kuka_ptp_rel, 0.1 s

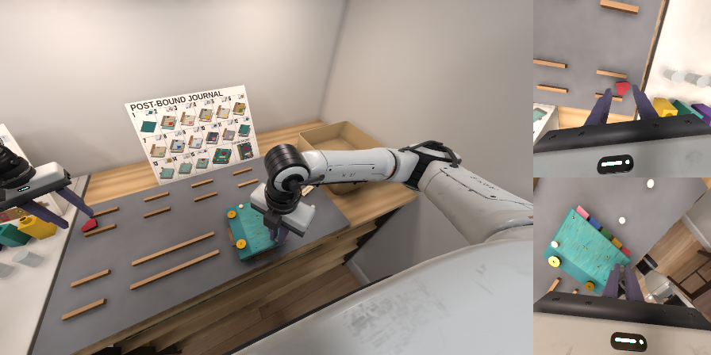R joints 64 39 -74 127 -107 101 138, 330 -129 70, 0 0 -100, -81 -58 0, 13. L joints 80 42 -80 54 -98 88 -147, 588 393 75, 0 0 -100, -36 93 0, 49. Torso joints 359. Base. Camera 145 -28 528, 64 -24 -73, -35 -94 0

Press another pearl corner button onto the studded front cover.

R: PTP_REL {A1 -0.16, A2 0.54, A3 0.00, A4 -0.17, A5 -0.16, A6 -0.30, A7 -0.68}
R: GRIP(6.6)
